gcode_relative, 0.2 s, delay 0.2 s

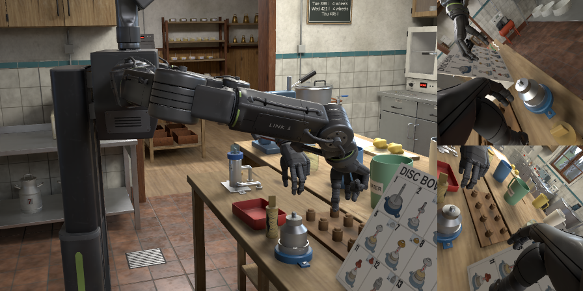R 517 -439 201, 0 0 -100, 70 71 0, 65, tips 13 0 105, 20 78 106, 5 78 105, -8 34 55, -18 32 50. L 470 -187 153, 1 -1 -100, -18 98 -1, 53, tips 13 -7 104, 20 -72 105, 5 -72 106, -8 -34 55, -18 -33 50. Base. Camera 157 -1349 546, 10 97 -23, 99 -11 -2

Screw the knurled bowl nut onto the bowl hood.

T1 G91 G1 X0.0 Y0.0 Z0.0 A0.0 B0.0 C0.0 S65.1
T2 G91 G1 X3.8 Y47.4 Z4.1 A0.0 B0.0 C0.0 S52.8
